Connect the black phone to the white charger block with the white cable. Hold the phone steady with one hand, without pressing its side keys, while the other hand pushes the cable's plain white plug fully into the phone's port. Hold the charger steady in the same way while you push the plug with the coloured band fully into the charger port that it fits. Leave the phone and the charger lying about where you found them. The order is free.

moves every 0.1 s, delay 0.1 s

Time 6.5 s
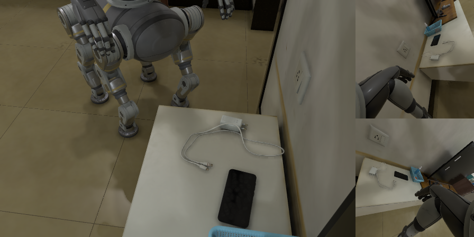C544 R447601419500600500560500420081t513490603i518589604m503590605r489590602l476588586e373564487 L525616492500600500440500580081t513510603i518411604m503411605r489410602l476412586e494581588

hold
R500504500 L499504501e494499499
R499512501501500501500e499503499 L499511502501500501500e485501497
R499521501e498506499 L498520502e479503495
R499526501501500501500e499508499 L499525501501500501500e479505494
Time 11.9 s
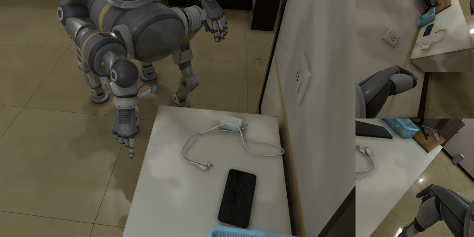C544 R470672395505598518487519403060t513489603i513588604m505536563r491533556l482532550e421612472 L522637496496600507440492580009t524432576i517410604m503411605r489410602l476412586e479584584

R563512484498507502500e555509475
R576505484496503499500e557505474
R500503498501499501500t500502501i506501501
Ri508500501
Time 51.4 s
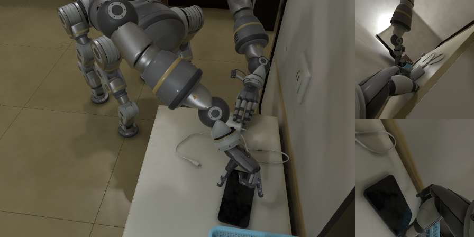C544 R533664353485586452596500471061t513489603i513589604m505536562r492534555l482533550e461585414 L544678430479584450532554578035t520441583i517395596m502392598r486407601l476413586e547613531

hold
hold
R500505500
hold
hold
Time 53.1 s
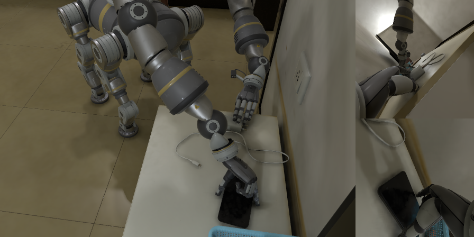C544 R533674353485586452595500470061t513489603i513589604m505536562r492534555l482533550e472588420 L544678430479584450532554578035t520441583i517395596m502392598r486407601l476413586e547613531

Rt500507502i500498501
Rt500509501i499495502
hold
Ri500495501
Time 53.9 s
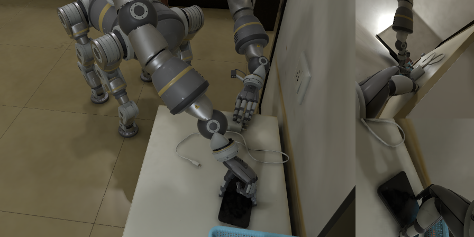C544 R533673353485586452595500470048t513497605i512580606m505536561r492534554l482533549e472588420 L544678430479584450532554578035t520441583i517395596m502392598r486407601l476413586e547613531

Rt502542495i503464498m500500497l501500498
Rt502543495i503466498m500500497r500500498l500500498
Ri503465498r500500498l500500498
Ri503464498m500500497r500500498l500500498
Rt502544494i504463497r500500498
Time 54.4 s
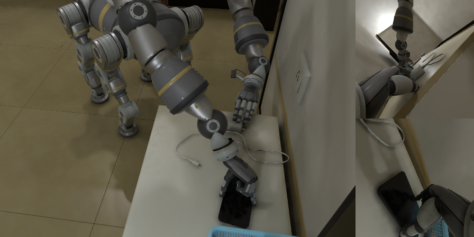C544 R533673353485586452595499470047t513498605i512579606m506536557r492534551l482533546e471588420 L544678430479584450532554578035t520441583i517395596m502392598r486407601l476413586e547613531

R499506502501501501500m500500497r500500498l500501498
R496505511502506501500i503463497r500500498
R494503521501512501500i503461497m500501498r500501498
R490503528500516501500t503541494l500501499
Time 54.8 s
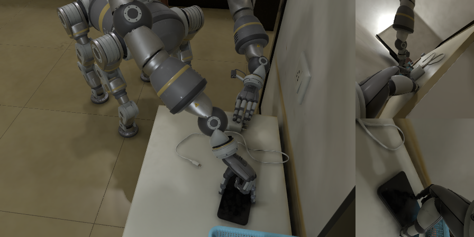C544 R532673357481587454592500462046t512500605i512581606m506537554r492534549l482534544e465591421 L544678430479584450532554578035t520441583i517395596m502392598r486407601l476413586e547613531

R490502531500518501500t503539495i503462498m500501499l500501499
R489503531500518501500e482514511
R490503530500517501500t503538496i501464498r499501499
R492503525500515500500
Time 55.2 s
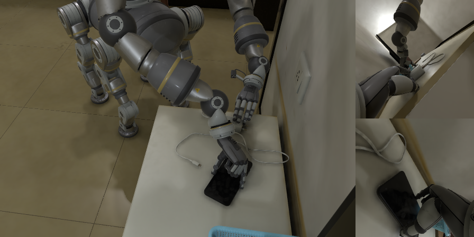C544 R527673371470587460580500440047t512500605i514581606m506538553r492535548l482535543e457598426 L544678430479584450532554578035t520441583i517395596m502392598r486407601l476413586e548613532

R494503519500511500500t503537496
R497503510500506501500i501465499r500501499
Rt502536497i501466499
hold
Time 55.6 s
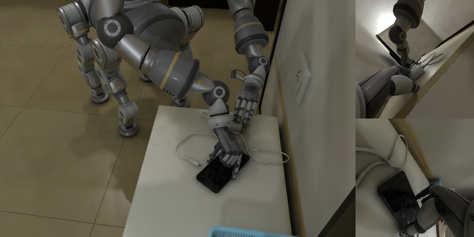C544 R525673376466586463573500432047t513500605i513581606m506538553r491536547l482535543e455600429 L544678430479584450532554578035t520441583i517395596m502392598r486407601l476413586e548613532

hold
Rt501527499i501475501
Rt500509501i500492502
Rt500499500i500501500
hold
hold
Rt500500501i500501500
Rt500498500i500502499
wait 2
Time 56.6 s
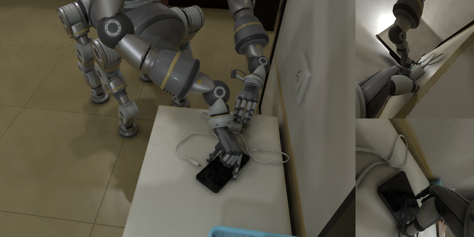C544 R525673376466586463573500432052t513495605i513582606m506538553r491536547l482535543e456600429 L544678430479584450532554578035t520441583i517395596m502392598r486407601l476413586e548613532

Ri500503499
R500503500
Ri501504499
Ri500503499
Ri500502499
Rt500498499i500502499m500499504r500499504l500500501
Rt500497499i500503499m500499506r500499503l501498503
Ri500504499
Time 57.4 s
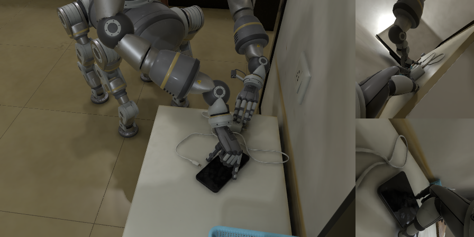C544 R525673376466586463573500432053t513494604i513583606m506537555r492535549l482535544e455600429 L544678430479584450532554578035t520441583i517395596m502392598r486407601l476413586e548613532

Rr500500502
Rm500500502l500500501
Rm500500503r500500503l500500501
Rt499499500i500501500r500500502l500500501
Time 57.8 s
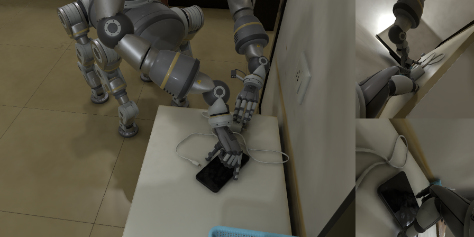C544 R525673376466586463573500432057t513492604i513587605m505536560r492535552l482533547e455600429 L544678430479584450532554578035t520441583i517395596m502392598r486407601l476413586e548613532

Rm500500502l500500501
Rr500500502l500500501
Rm500500501l500500501
Rl500500501
Rr500499501l500500501
Rl500500501
Rl500500501
Rl501500501
Rr500500501
hold
Rl500500501
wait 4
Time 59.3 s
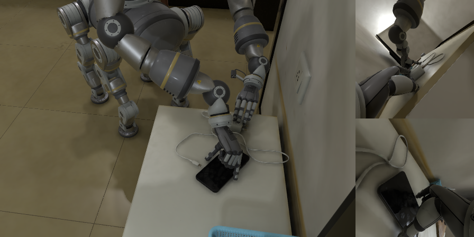C544 R525673376466586463573500432057t512491604i513586605m505536562r492534556l482533550e455600429 L544678430479584450532554578035t520441583i517395596m502392598r486407601l476413586e548613532

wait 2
R501501499
R501489499
R500479499
R500484499
hold
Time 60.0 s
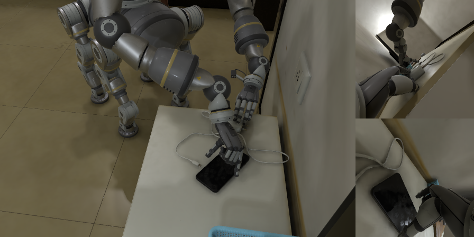C544 R525667376466586463573500432057t512491604i513586605m505536562r492534556l482533550e452599427 L544678430479584450532554578035t520441583i517395596m502392598r486407601l476413586e548613531

hold
hold
R497502500501509496500t500504501i500498501
R493502500501517493500t500507500i499495500
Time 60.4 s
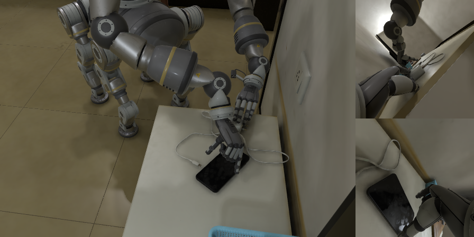C544 R525666376466587465570499428057t512492604i513586605m505536562r492534556l482533550e452599428 L544678430479584450532554578035t520441583i517395596m502392598r486407601l476413586e548613532

R490503501502521492500t500509496i500491496e500505507
R490502501502521492500t500511490i500490491e501504506
R491502501501521492500t500510487i500491487e501505507
R491502501501521492500t500510490i500491490
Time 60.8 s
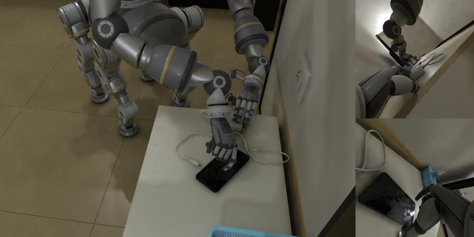C544 R520666378468592477544493411036t513506596i513573597m505536562r492534556l482533550e452601431 L544678430479584450532554578035t520441583i517395596m502392598r486407601l476413586e548613531

R490503501501521492500t501510494i501491494
R490503501501521492500t501511497i501490498
R491504501501521492500t501506499i501495500
R491504501501521492500i500495500
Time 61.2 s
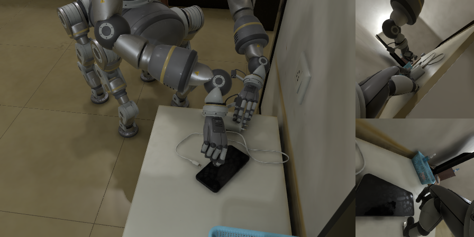C544 R516666379475596487513490401019t514517590i514562591m505536562r492534556l482533550e453604434 L544678430479584450532554578035t520441583i517395596m502392598r486407601l476413586e548613532

R490505501501521492500i501496500
R490506501501521492500
R489508501502521492500t500502500i500498500e501503505
R489508501502521492500t500501500e501502505
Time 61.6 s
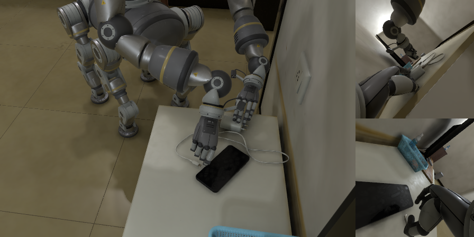C544 R512668380484599495481492402017t514518591i514558591m505536562r492534556l482533550e453606438 L544678430479584450532554578035t520441583i517395596m502392598r486407601l476413586e548613532

R489508501501521492500t500505499i500495498m500500499r500500499l500500499e502503506
R490509502501521492500t500501500i500499500m499500500l501500500
R490509502501521492500t500501500i500499500l501500500
R491508502501520493500i499502501m500500501
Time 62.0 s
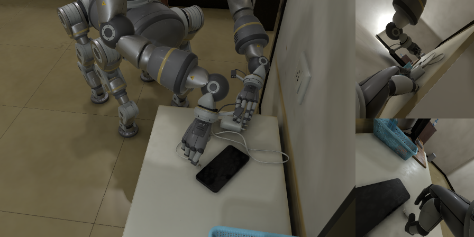C544 R508670381496600500451498413013t514521590i514556591m505536562r492534555l483533550e454607441 L544678430479584450532554578035t520441583i517395596m502392598r486407601l476413586e548613532

R494506501501512496500t500501500i500502500
hold
R500503499
R501503499500500500500
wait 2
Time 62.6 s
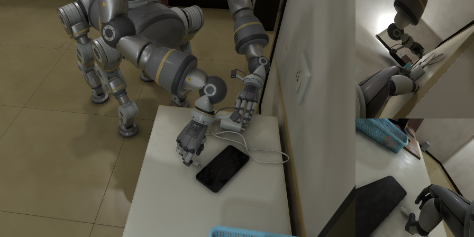C544 R506671382500600500442500419013t514522590i514558591m505536563r492534555l483533550e454608442 L544678430479584450532554578035t520441583i517395596m502392598r486407601l476413586e548613531

R500508500
R500513500
R501514500
R501511500
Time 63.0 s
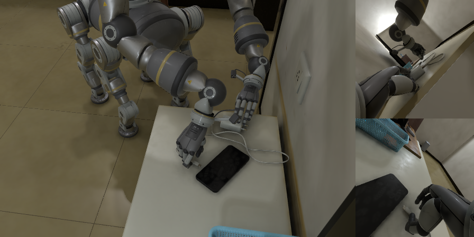C544 R506674382500600500442500419013t514522590i514558591m505536563r492534555l483533550e456608442 L544678430479584450532554578035t520441583i517395596m502392598r486407601l476413586e548613532

R501510500
R500509500
hold
hold
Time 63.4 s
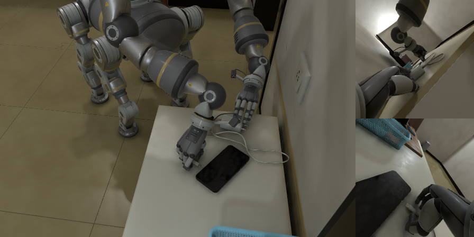C544 R506677382500600500442500419013t514522590i514558591m505536563r492534555l483533550e456608443 L544678430479584450532554578035t520441583i517395596m502392598r486407601l476413586e548613532

hold
hold
hold
R501502498
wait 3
Rt501503500i500497500
Rt500505500i500496500
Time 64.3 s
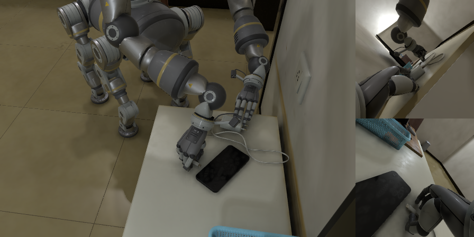C544 R506677382500600500442500419012t514522590i514557591m505536563r492534555l483533550e457608442 L544678430479584450532554578035t520441583i517395596m502392598r486407601l476413586e548613531

Ri500496500
Rt500503500i500496500
Ri500496500
Ri500495500
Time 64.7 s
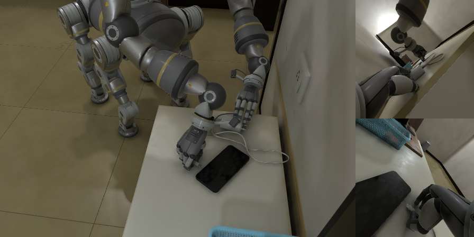C544 R506677382500600500442500419005t514527590i515553591m505536563r492534555l483533550e457608442 L544678430479584450532554578035t520441583i517395596m502392598r486407601l476413586e548613531

Rt500502500i500495500
Rt500502500i500495500
Rt500503500i500495500
Rt500503500i500495500
